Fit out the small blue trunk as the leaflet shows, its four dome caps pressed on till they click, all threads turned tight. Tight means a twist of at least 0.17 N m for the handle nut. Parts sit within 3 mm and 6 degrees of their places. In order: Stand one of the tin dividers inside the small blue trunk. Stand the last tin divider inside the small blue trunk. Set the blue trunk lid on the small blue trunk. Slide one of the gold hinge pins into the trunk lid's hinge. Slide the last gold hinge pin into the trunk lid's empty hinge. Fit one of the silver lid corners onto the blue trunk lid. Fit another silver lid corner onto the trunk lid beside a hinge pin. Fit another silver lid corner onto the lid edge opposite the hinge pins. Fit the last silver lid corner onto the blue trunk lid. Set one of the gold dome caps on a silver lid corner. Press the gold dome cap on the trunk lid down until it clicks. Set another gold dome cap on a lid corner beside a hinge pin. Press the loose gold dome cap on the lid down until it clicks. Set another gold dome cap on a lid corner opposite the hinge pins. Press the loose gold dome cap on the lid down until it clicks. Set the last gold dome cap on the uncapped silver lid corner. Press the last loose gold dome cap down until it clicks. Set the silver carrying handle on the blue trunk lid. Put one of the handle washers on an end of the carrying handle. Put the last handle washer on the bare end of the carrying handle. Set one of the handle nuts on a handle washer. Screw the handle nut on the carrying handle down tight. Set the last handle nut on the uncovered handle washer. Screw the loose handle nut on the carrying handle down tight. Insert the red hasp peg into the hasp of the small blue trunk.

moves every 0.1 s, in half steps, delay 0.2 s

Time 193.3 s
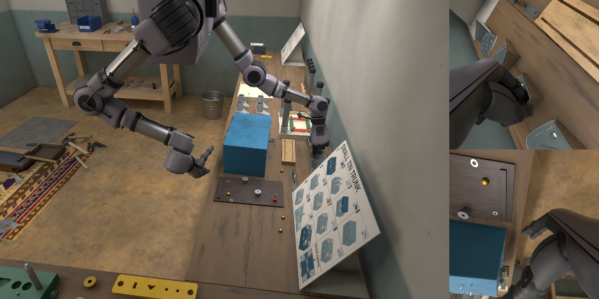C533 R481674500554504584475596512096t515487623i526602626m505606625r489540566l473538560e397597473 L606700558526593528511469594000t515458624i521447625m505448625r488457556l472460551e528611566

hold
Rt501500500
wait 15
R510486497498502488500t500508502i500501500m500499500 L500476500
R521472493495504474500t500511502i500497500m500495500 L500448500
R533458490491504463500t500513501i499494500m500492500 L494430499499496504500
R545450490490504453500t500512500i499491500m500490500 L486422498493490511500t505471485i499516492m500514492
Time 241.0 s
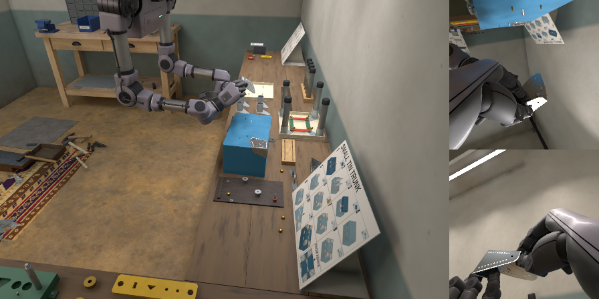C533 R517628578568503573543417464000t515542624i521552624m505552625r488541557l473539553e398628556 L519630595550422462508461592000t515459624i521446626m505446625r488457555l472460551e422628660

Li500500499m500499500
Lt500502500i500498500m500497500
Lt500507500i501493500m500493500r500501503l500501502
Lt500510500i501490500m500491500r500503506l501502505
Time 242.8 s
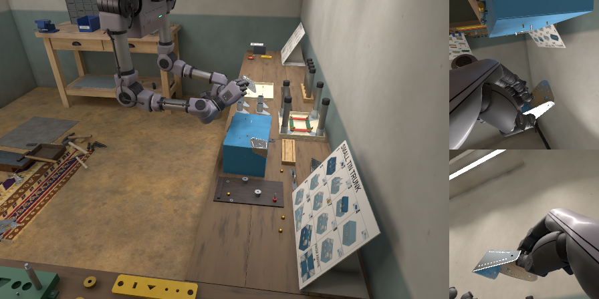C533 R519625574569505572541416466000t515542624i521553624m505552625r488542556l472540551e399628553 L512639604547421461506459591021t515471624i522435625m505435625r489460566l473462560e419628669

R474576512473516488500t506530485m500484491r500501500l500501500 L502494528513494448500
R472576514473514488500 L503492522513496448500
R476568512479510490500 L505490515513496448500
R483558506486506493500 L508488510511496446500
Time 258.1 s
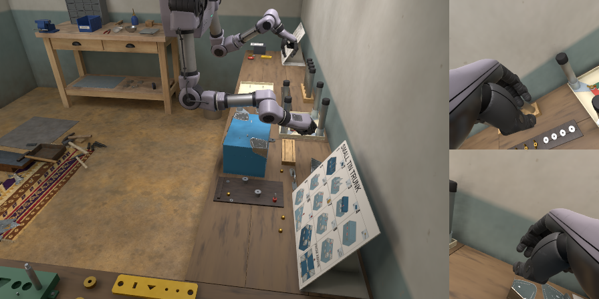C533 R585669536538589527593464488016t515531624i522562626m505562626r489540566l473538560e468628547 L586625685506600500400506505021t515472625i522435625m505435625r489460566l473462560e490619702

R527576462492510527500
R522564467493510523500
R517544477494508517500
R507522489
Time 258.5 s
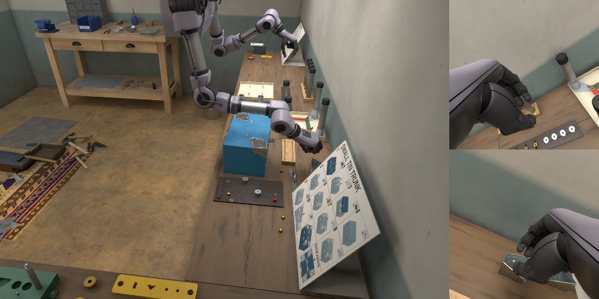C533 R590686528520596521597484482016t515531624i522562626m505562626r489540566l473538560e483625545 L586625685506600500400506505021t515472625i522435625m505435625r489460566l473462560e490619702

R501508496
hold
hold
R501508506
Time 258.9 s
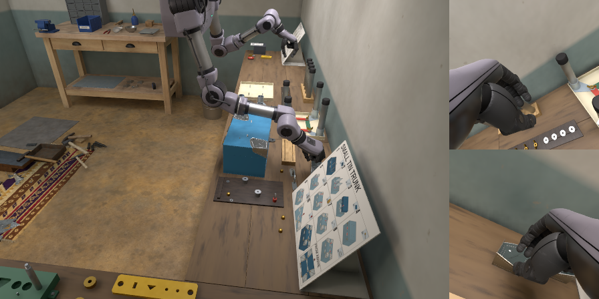C533 R591690525515597519597488480016t515531624i522562626m505562626r489540566l473538560e487624545 L586625685506600500400506505021t515472625i522435625m505435625r489460566l473462560e490619702

R500520512
R502524512
R503524508
R503524506
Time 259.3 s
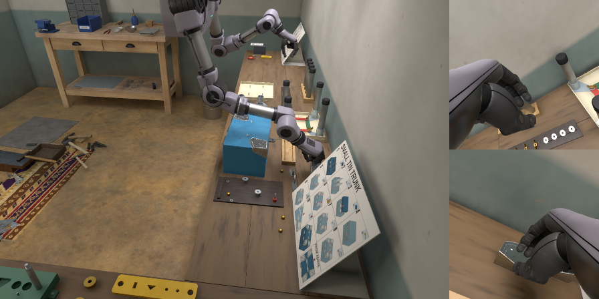C533 R591693527515597518597488480016t515531624i522562626m505562626r489540566l473538560e488624547 L586625685506600500400506505021t515472625i522435625m505435625r489460566l473462560e490619702

R503524506
R505524505
R503522504
R500512502
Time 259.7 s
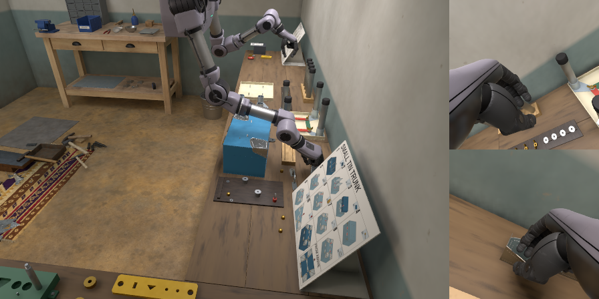C533 R592698528515597518597488480016t515531624i522562626m505562626r489540566l473538560e491623547 L586625685506600500400506505021t515472625i522435625m505435625r489460566l473462560e490619702

R500504500
hold
hold
Rt500502500i500497500m500498500
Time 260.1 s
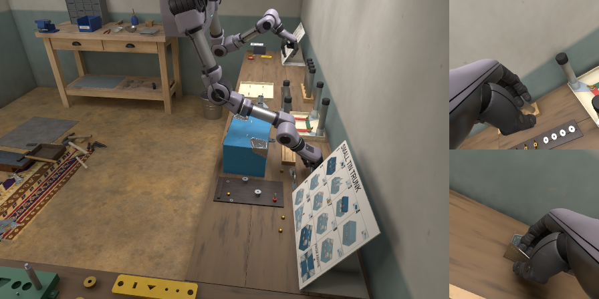C533 R592701528516597518597488480016t515531624i522562626m505562626r489540566l473538560e492622547 L586625685506600500400506505021t515472625i522435625m505435625r489460566l473462560e490619702

Rt500505500i499494500m500494500
Ri499494500
Rt500504500i499493499m500494499
Rt500504500i499493499m500494499
Rt500504500m500495500
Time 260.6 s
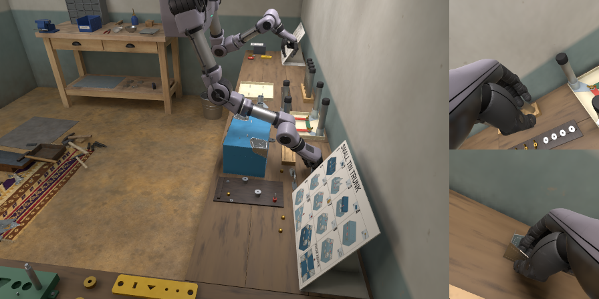C533 R592701528516597518597488480006t515536624i521557626m505557626r489540566l473538560e492622547 L586625685506600500400506505021t515472625i522435625m505435625r489460566l473462560e490619702

Rt500504500i500497500m500496500
Rt501505498i500498499m500498499
Rt502517493i499492496m500493495r500500498l500500498
Rt504527486i499486493m500488492r500500497
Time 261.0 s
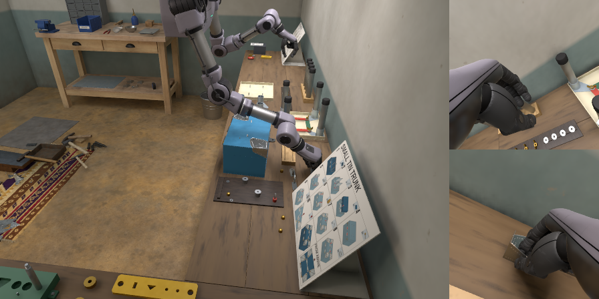C533 R592701528516597518597488480000t515538625i521552626m505552626r489540566l473538560e492622547 L586625685506600500400506505021t515472625i522435625m505435625r489460566l473462560e490619702

Rt504529485i499485493m500487492l500500497
Rt504528486i499484493r500500497
Rr500500497l500500498
Rl500500498
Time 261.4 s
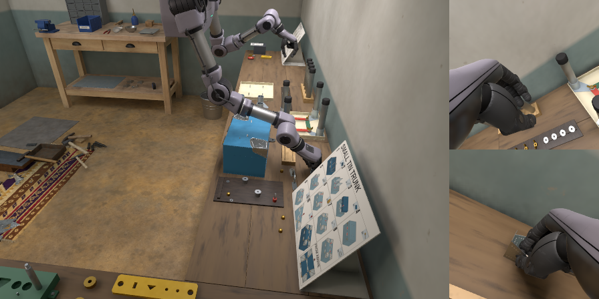C533 R592701528515597518597488480000t515541623i521552625m505551624r489540563l473538557e492622547 L586625685506600500400506505021t515472625i522435625m505435625r489460566l473462560e490619702

Rr500501497l500500498
R500496500 L498500498498500500500t500497500i500502500m500502500
R500474500i499484492r500501497l500501498 L492504483488504498500t501495499l500500499
R500448502 L483506464475508497500t501491498i500504499m500504499r500500498l500500498
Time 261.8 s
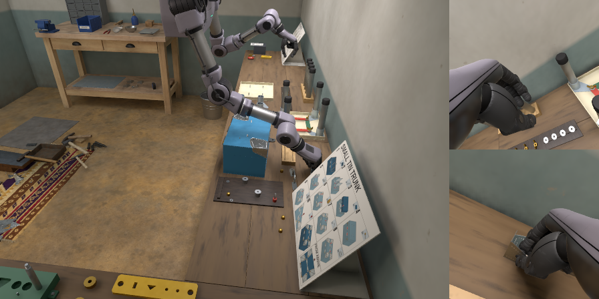C533 R592701528516597518597488480000t515541623i521551625m505551624r488541559l473538555e492623547 L586625685506600500400506505021t515472625i522435625m505435625r489460566l473462560e490619702

R495424507499494496500 L470510444461512495500t500499500i500501500m500501500r500500501l500501500
R490410514499484490500r500501499l500501498 L464512428451514495500t500502500r500500501l500500501
R477418523497472480500 L459514423447514495500r500500501
R468426533494460471500 L461516421445516493500t500502500m500499500
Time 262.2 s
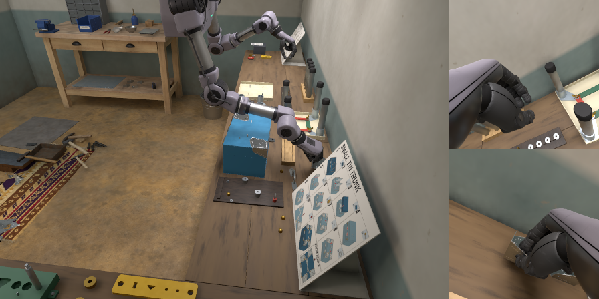C533 R592688529517597518598486483000t515541623i521551625m505551624r488541557l473539553e484625548 L581627675508597479401510510013t515466624i522438625m505438625r489460566l473463559e480615710

R461432542491458465500 L461518419445516493500
R462432544490462459500 L461518421445516493500
R462430544490466455500 L463518420443516494500
R460430544487472451500 L463518420445516495500
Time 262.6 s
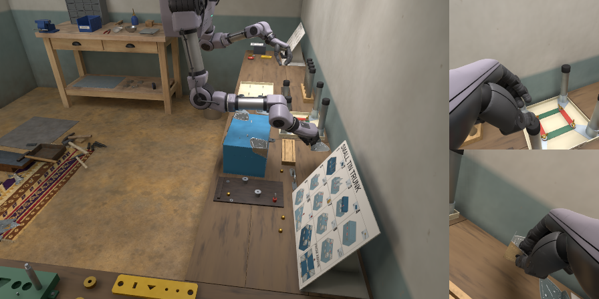C533 R586671537533592519593464511000t515541623i521551625m505551624r488542556l472540551e468627545 L573630656507581442403519516016t515469624i522437625m505437625r489460566l473462560e468614711

R460430546485478450500 L463518420445514495500
R460432546485484450500 L463520420447514493500
R460430548483492448500 L465520420447516493500
R458428550481498446500 L466520416447516495500
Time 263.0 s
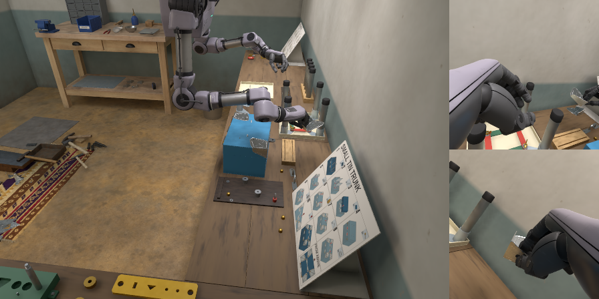C533 R578655547560578518571438533000t515541623i521551625m505551624r488542556l472540551e451627545 L564633638501551414406529517016t515469624i522437625m505437625r489460566l473462560e462618702

R459426552479506446500 L464520414445516493500
R460428550479512450500 L465518420449516493500
R461426554480518454500 L475512435457512494500
R463428552478524459500 L482510454469508496500
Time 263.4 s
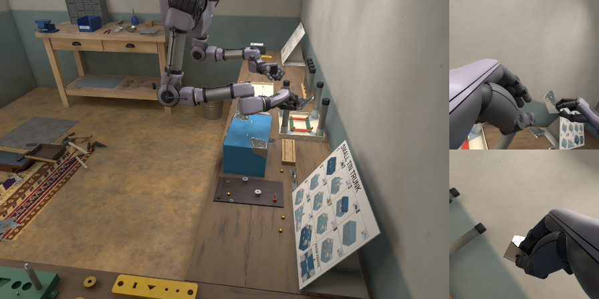C533 R570639557586551506544421544000t515541623i521551625m505551624r488542556l472540551e437624553 L556636619492514401409540513016t515469624i522437625m505437625r489460566l473462560e462625685

R468438545481522466500 L489506475484506498500
R476452534487518478500 L497502490
R491472519494510487500
hold
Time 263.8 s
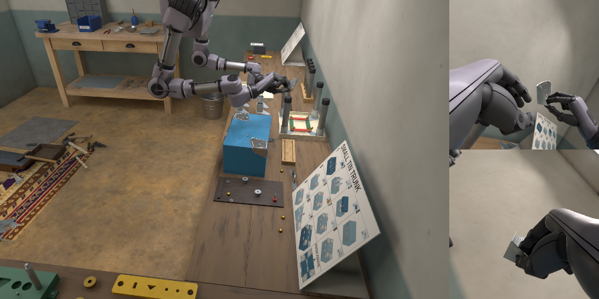C533 R562624566596526485530419550000t515541623i521551625m505551624r488542556l472540551e428620566 L552637610487495401411544510016t515469624i522437625m505437625r489460566l473462560e464626678

R502500500500500498500
hold
hold
R500500500
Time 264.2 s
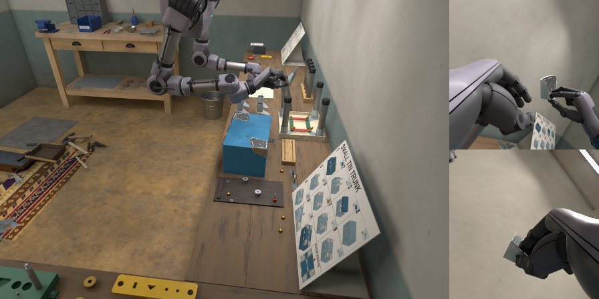C533 R562621568596521481528418551000t515541623i521551625m505551624r488542556l472540551e428620567 L553637610486495401411544510016t515469624i522437625m505437625r489460566l473462560e464626678

hold
hold
R498500500
hold
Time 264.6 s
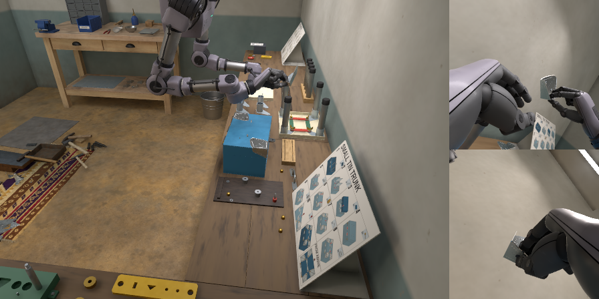C533 R562621568596521481528418551000t515541623i521551625m505551624r488542556l472540551e428620567 L553637610486495401411544510016t515469624i522437625m505437625r489460566l473462560e464626678

hold
hold
B496499499
B486498495
B471495490
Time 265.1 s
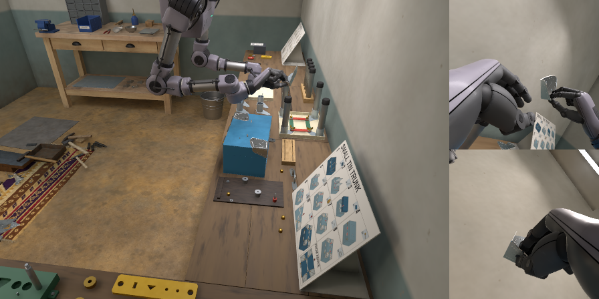C533 R561621568596521481528418550000t515541623i521551625m505551624r488542556l472540551e427620567 L553637610486495401411544510016t515469624i522437625m505437625r489460566l473462560e464626678

B458493486
B448492483
B446492482
B449492483
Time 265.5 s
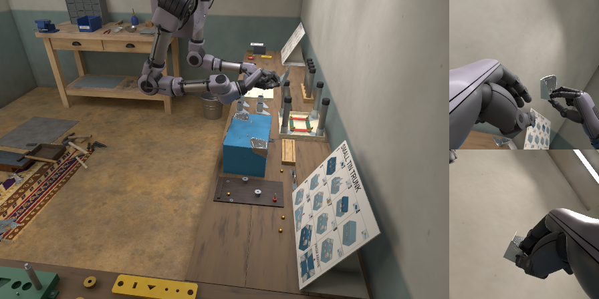C533 R546621564595521478530418550000t515541623i521551625m505551624r488542556l472540551e408620568 L539637607483495402411544513016t515469624i522437625m505437625r489460566l473462560e450626677

B456493485
B469495489
B486497495
hold
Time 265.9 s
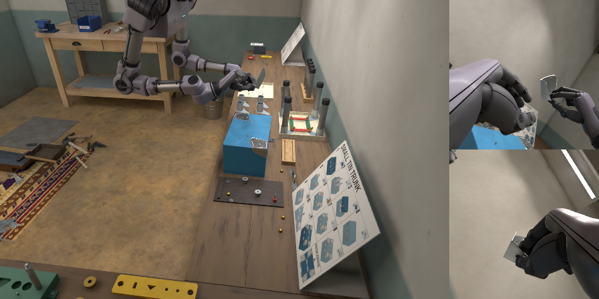C533 R521621560594522474532418548000t515541623i521551625m505551624r488542556l472540551e387620570 L516637603478495402412544517016t515469624i522437625m505437625r489460566l473462560e433626677

Rt505527487i499483492r500501500l500501499
hold
hold
hold
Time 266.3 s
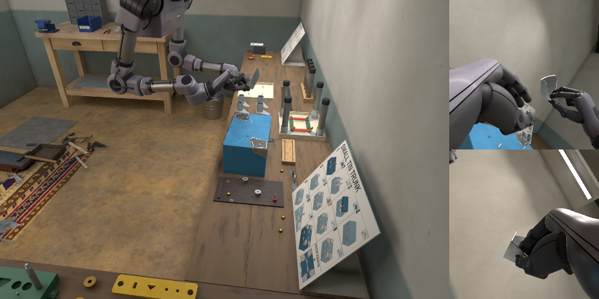C533 R520621559594521473532418548000t515541623i521551625m505551624r488543556l472540551e387620570 L515637602478495403412544518016t515469624i522437625m505437625r489460566l473462560e433626677

R503504503513496503500 L498502502
R504510507526490506500 L497504505
R504514507537486508500 L499504506
R503518505543482509500
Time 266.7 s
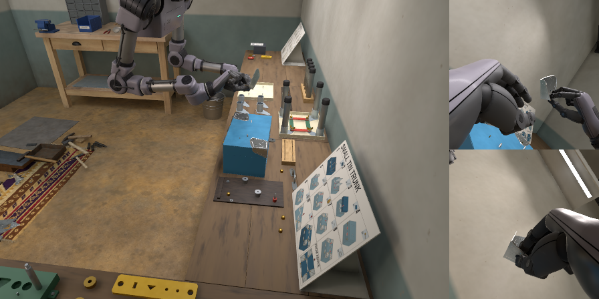C533 R520622560594525477532416543000t515541623i521551625m505551624r488543556l472541550e387620571 L515637603478495403412544518016t515469624i522437625m505437625r489460566l473462560e432626678

R501520506548482512500 L500502502
R499518504550482511500 L500504502
R497516505552484513500
R497514503550484513500 L502502498
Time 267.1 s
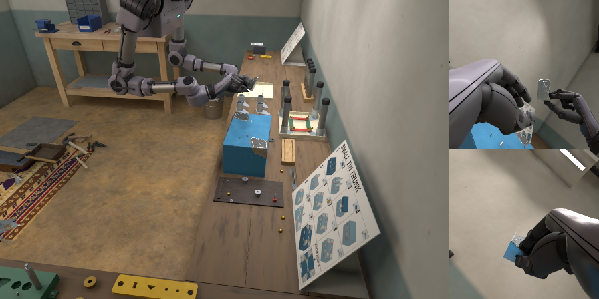C533 R521626562593536500535408518000t515541623i521551625m505551624r488543556l472541550e388621568 L515638603478495403412544518016t515469624i522437625m505437625r489460566l473462560e433626678

R495512503550484511500 L502502500
R494512501550484513500 L502504502
R494512499550484513500
R494510501552486513500 L500502502
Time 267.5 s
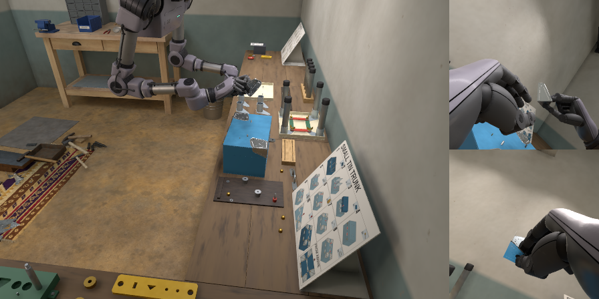C533 R519629564588539526543411488000t515541623i521551625m505551624r488543556l472541550e388621565 L515639603478495403412544518016t515469624i522437625m505437625r489460566l473462560e433626678

R492508500550486513500 L502504498
R492506500548486514500
R491506498551486515500 L502502500
R491504498551486515500 L502502500
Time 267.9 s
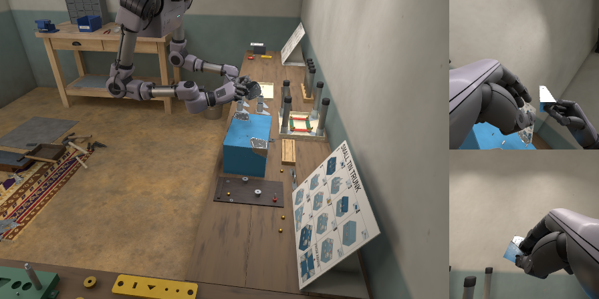C533 R518631565580533550555426462000t515541623i521551625m505551624r488543556l472541550e387622561 L515639603478495403412544518016t515469624i522437625m505437625r489460566l473462560e434626678

R490504500551486515500 L502504500
R490504500551486515500 L502504500
R488504501549486516500 L502504500
R488504501551486515500 L504504499
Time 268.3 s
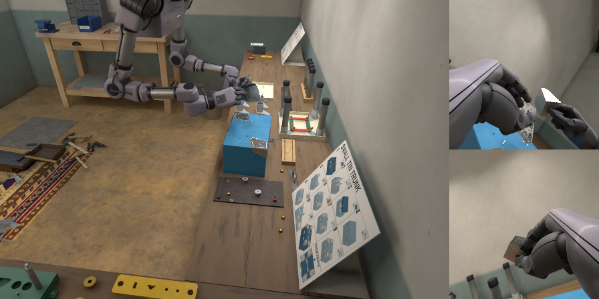C533 R515632565571520568567451444000t515541623i521551625m505551624r488543556l472541550e386621557 L516640603478495403412544518016t515469624i522437625m505437625r489460566l473462560e434626678

R490504500551488517500t504527487i499482491m500489494 L503502497
R490504502549486518500 L503502497
R489504505549486518500
R488504503549486518500 L502502500
